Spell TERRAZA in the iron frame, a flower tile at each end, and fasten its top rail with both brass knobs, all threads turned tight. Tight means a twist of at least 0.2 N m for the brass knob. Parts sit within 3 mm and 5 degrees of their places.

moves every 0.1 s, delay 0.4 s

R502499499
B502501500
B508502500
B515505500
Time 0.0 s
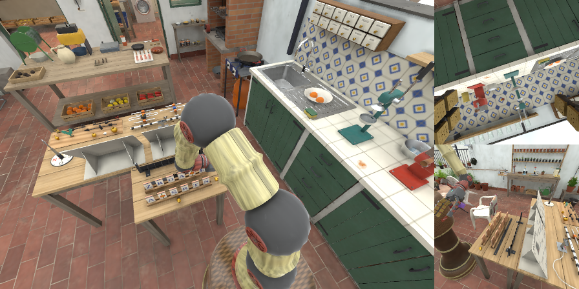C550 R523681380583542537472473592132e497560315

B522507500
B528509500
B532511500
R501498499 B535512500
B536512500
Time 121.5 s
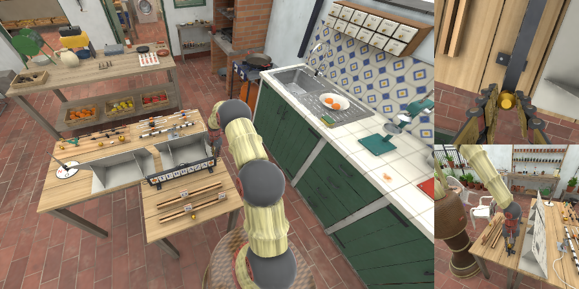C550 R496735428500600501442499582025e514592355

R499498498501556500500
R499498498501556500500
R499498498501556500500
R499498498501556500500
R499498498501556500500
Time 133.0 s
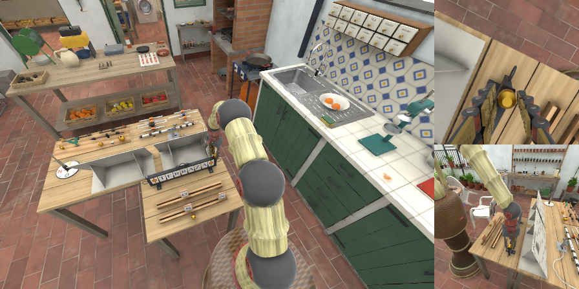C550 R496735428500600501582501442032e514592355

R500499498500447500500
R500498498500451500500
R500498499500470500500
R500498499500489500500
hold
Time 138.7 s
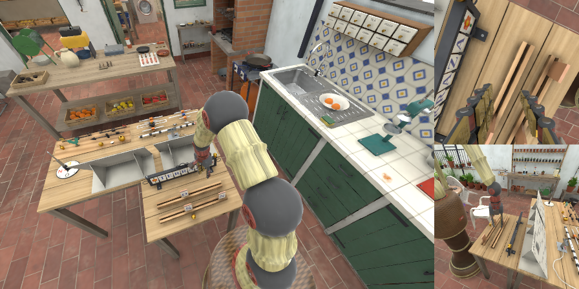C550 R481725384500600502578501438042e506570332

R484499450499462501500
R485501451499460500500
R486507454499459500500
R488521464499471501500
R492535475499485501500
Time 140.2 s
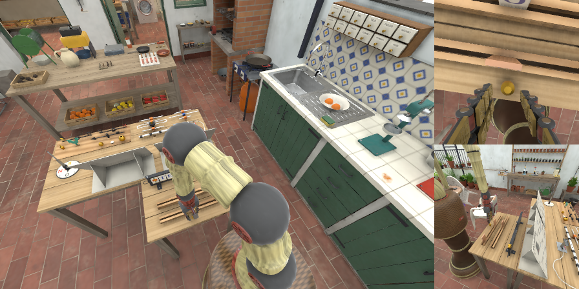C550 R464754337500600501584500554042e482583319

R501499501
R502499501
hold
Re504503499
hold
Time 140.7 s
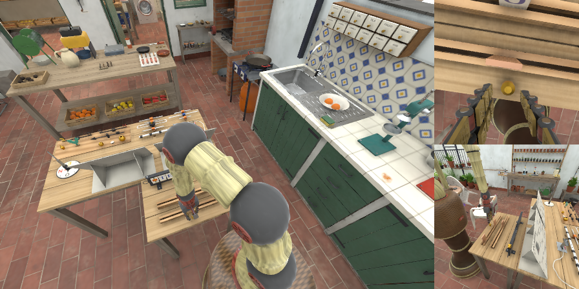C550 R464754338500600501585500553042e482583320

R501498500
R501507500
R502522500
R502530499
R502528499500500501500
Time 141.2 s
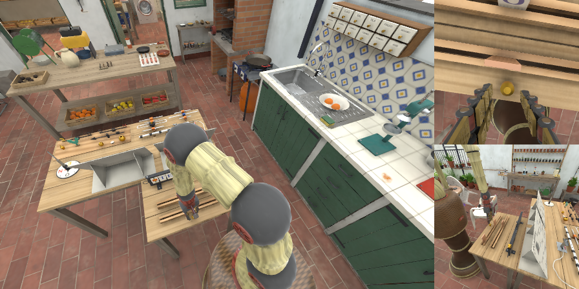C550 R464754338499600501585500553042e482584320

R501518499
R502507499
hold
hold
R501498500500500500460
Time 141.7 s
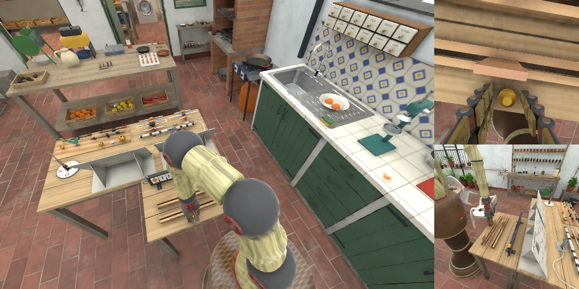C550 R465766338499600500584500553042e479594323

R501499500500500500460
R501499500500500500460
R501498500
R501498500500500500461
hold
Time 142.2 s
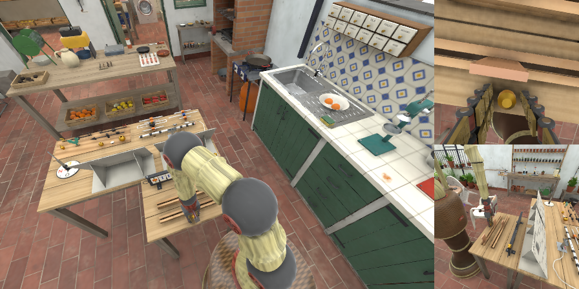C550 R465767338499600501585500553042e478596324

hold
hold
hold
R501498499
hold
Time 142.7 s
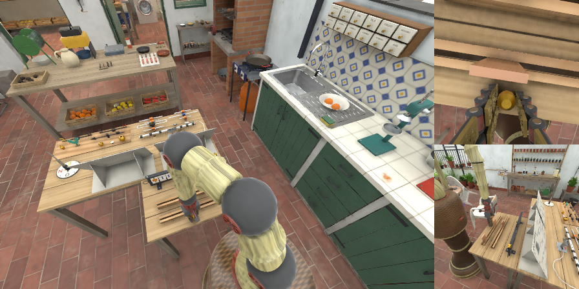C550 R465768338499600501584500553025e478596324

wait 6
R502480499
R502462499
R501449500
R501445499
R501443500
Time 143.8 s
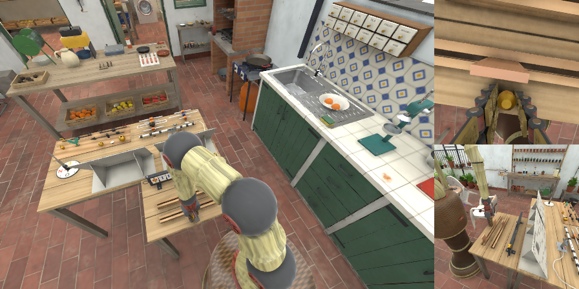C550 R465767338499600500585500553025e478596324

R500444501
R496445503
R491449507499496500500
R481463514499478500500
R472478521500458500500
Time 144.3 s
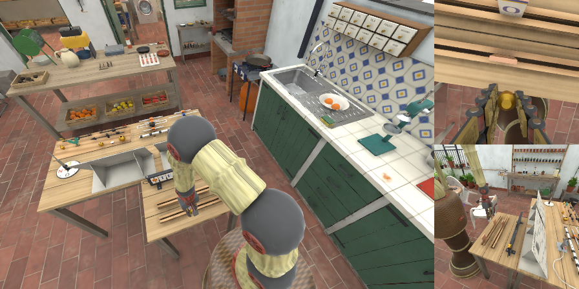C550 R465739338499600501585501553025e487574315

R464491526500448499500
R459496529500446500500
R458498529500446501500
R459498529501446502500
R460497528501446501500
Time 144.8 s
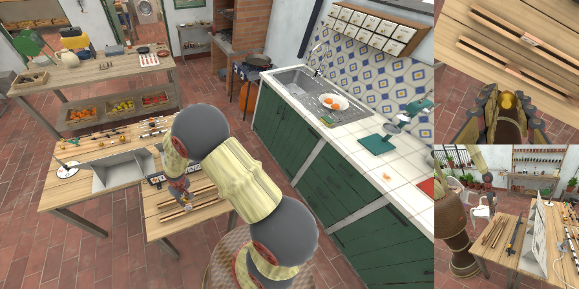C550 R454720345499600500555500583025e493560308

R459497528501446501500
R458498529500446501500
R459499530500446501500
R459498530500446502500
R459498529501446502500
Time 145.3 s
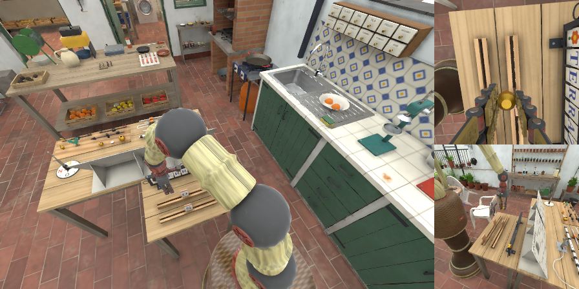C550 R432720360500600500458500591025e483569314

R459497529501446501500
R460498528501446501500
R466498524500447501500
R473500519500452502500
R481504514501470502500
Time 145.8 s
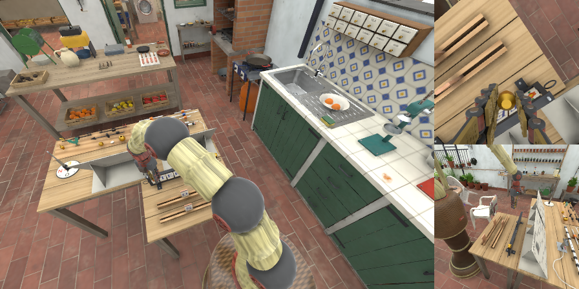C550 R409720376500600500401500513025e471582322

R487509510501489501500
R494508505
R499505501
hold
hold
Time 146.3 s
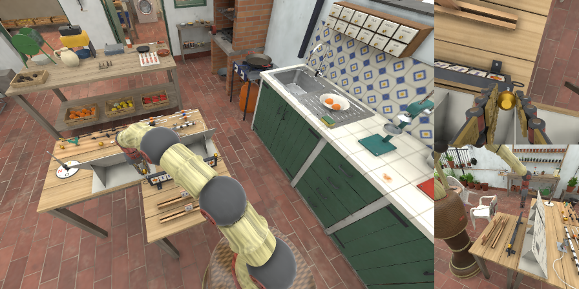C550 R393721387500600500420500440025e463596328

hold
hold
R502510499
R503519498
R503519498
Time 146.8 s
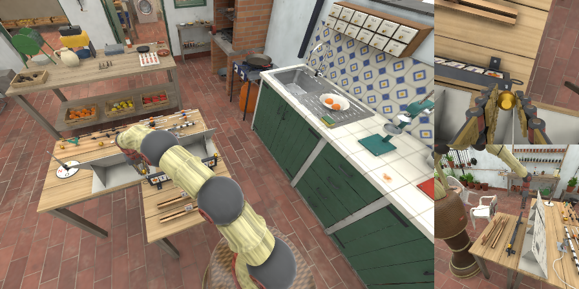C550 R392724388499600501420500440025e461600329

R502510500500500501500
R502506499
R502504499
hold
hold
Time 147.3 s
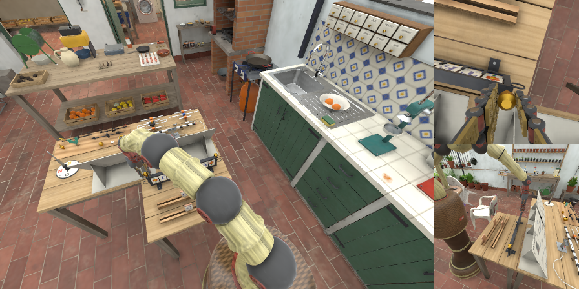C550 R392731388499600500420500440025e460604330

hold
R502500499500504500500
R502502499500511500500
R502501500500528500500
R502500500500545500500
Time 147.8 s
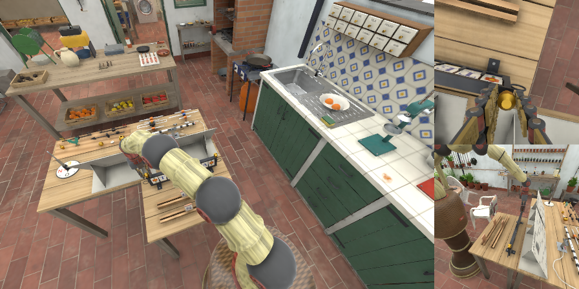C550 R392733388499600500420499440025e460606330

R502500500500553500500
R502500500500555500500
R503500500500556500500
R503500499500556500500
R503500499500556500500
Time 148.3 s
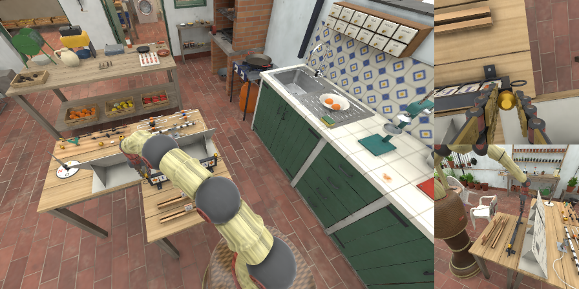C550 R392734389499600500401499485025e460606331

R503500499500555500500
R504500499500555500500
R504500499500556500500
R504500499500556500500
R504500498500555500500
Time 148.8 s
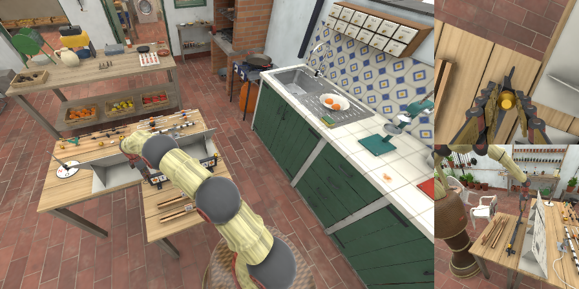C550 R392734388499600500437499578025e460606331

R504500498500555500500
R504500498499556500500
R504500498499556499500
R504499497499555499500
R503499497500555500500
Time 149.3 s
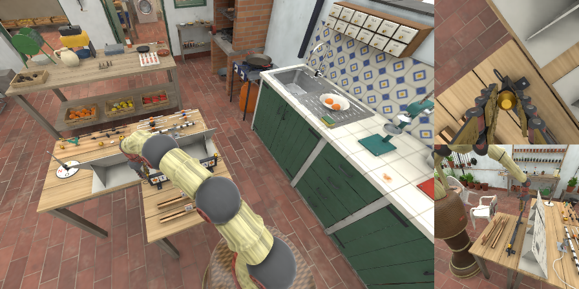C550 R392734389498600501534500594025e460606330

R503499497500556500500
R503499497499556500500
R503499497499555500500
R502499497499555500500
R502499497500556500500
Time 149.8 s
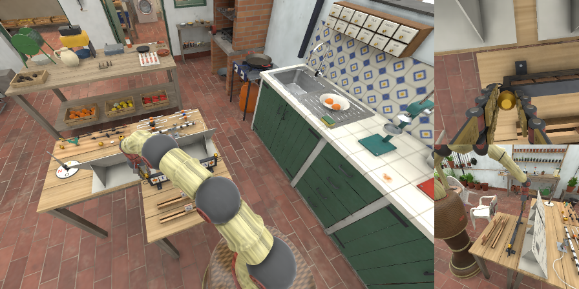C550 R392734388499600501598501519025e460606330

R502499497500556500500
R502499497500555500500
R502499498500555500500
R501499498500555500500
R501499498500556500500
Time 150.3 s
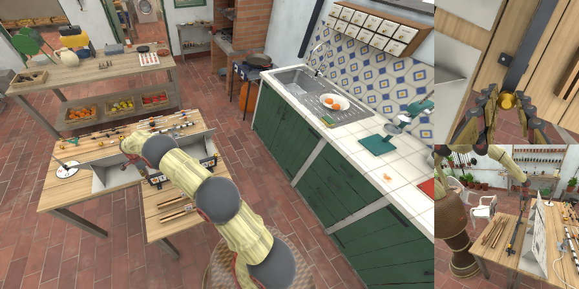C550 R392734388499600501566501425025e460606330

R501499498500552501500
R501499499500532501500
R501499499500511500500
R501499499500502500500
hold
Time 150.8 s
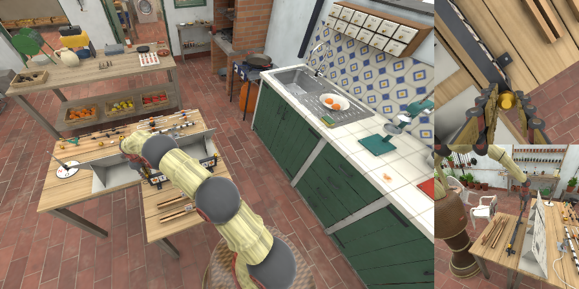C550 R392734388499600501470500405025e459606331

R502499499500500500510
R502499499500500500507
hold
hold
R501498499500495500500
R501497500500476500500
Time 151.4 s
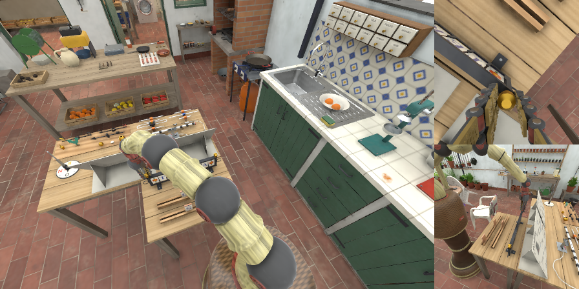C550 R392734388499600501452500412025e459606331

R502497500500456501500
R502498499500446501500
R502498499500444500500
R502498499500444500500
R501498500500445500500
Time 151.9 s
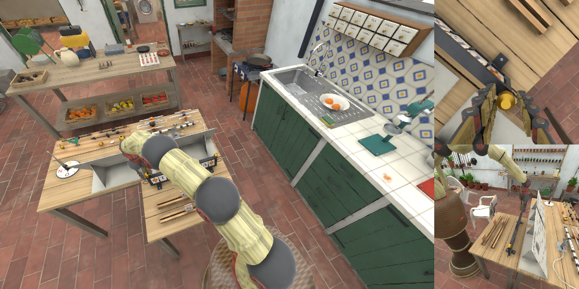C550 R392735388500600500466500406032e459606331

R501498500500445500500
R502498499500444500500
R502497499500444500500
R502497499500444500500
R501498499500444500500
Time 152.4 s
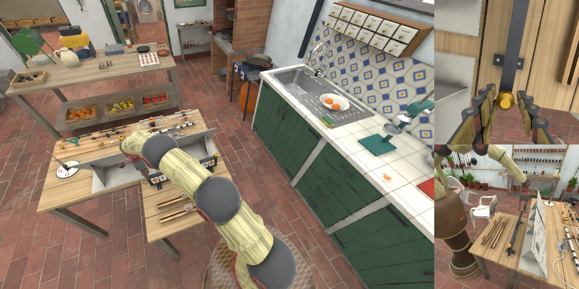C550 R392734388499600501563501422032e460606331

R501499499500444500500
R502498500500445500500
R502498500500445500500
R502498500500444500500
R502498499499444500500
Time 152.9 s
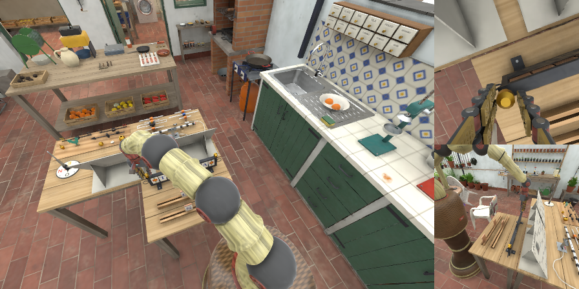C550 R392734388499600501599501515032e459606331

R501497499500444500500
R501498499500444500500
R502498499500445500500
R502498499500445501500
R502497500500444501500
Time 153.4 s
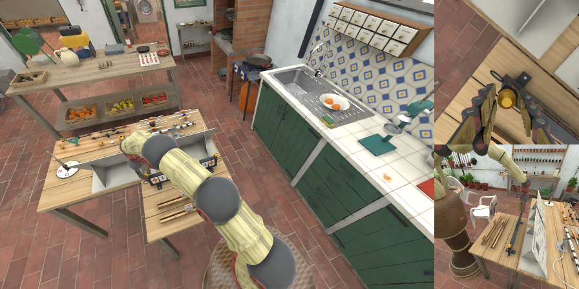C550 R392735388499600500537500593032e459606331

R502498500500444500500
R501498499500444500500
R501498499500444500500
R501498499500445500500
R502498499500445500500
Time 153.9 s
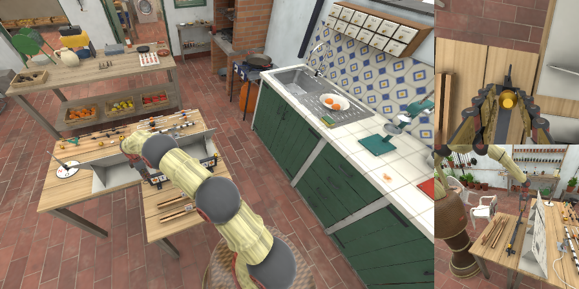C550 R392734388499600500438499578032e460606331

R502498499500444501500
R502498499500448501468
R502498499500467500500
R501498500500487500500
R501498500
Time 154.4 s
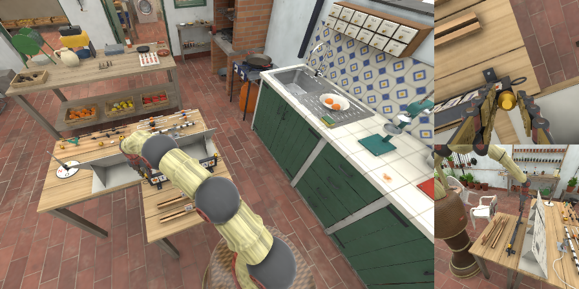C550 R392735388500600500401500486032e459606331

R502499499500505500500
R502498499500525500500
R502498499500545500500
R502498499500554500500
R502498499500555500500
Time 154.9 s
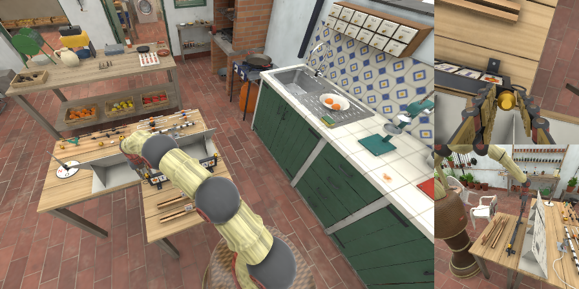C550 R392735388499600500421500439030e459606331

R503498499500556500500
R503498499500556500500
R503498499500556500500
R503498499500556500500
R503498499500555499500
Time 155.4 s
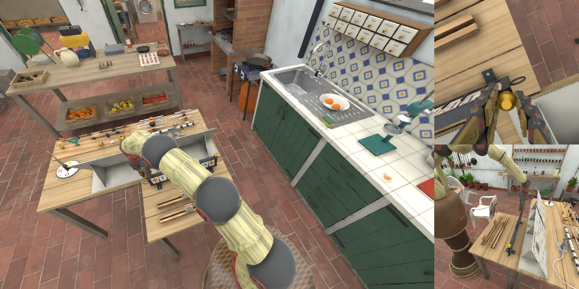C550 R392735388499600500401499511025e460606331

R504498499500555499500
R504498499500556500500
R504498498500556500500
R504497498500556500500
R504497498500556499500
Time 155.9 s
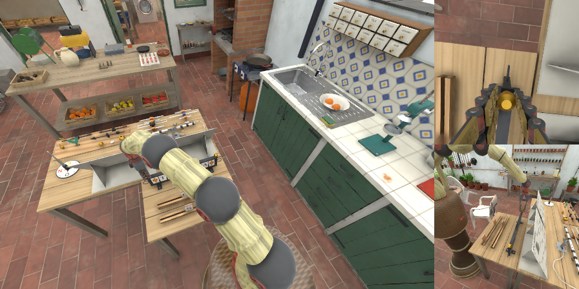C550 R392735388499600500459499591025e460606331

R504497498499556499500
R504497497499556500500
R503497497500556500500
R503497497500555500500
R503497497499555500500
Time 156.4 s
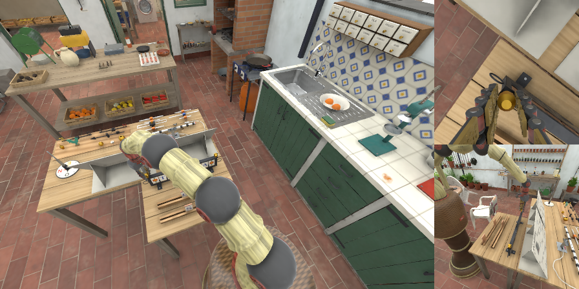C550 R392735388499600501559500581025e460606330

R503497497499556500500
R502497497499556500500
R502497497499556500500
R502497497500556500500
R502497497500556500500
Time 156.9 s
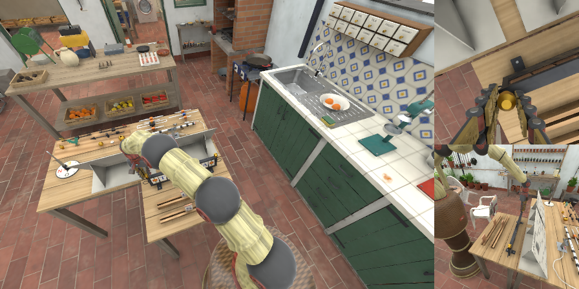C550 R392735388499600501600501490025e460606330

R502497498499555500500
R501497498499555500500
R501497498500556500500
R501497498500552500500
R501497498500533500500
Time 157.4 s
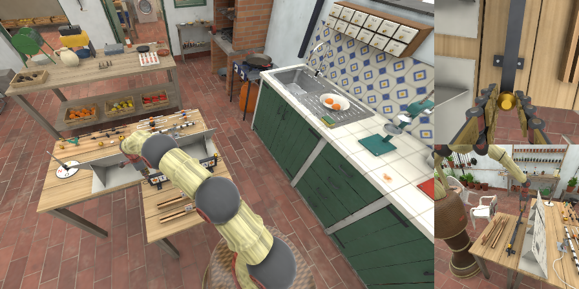C550 R392735388499600501541501409025e460606330

hold
hold
R502497499
R502497499500500500510
R502497499500500500507
